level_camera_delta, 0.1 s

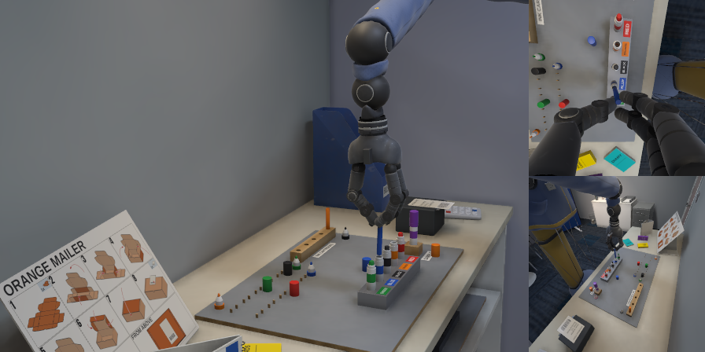R 228 416 1384, 6 100 -2, 89 -7 -46, 0, tips 0 -12 176, 15 13 179, -15 7 176. Base. Camera 603, -1 23 97, 100 3 0

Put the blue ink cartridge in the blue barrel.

R500503500500500500500t500504498i500493498m500500500
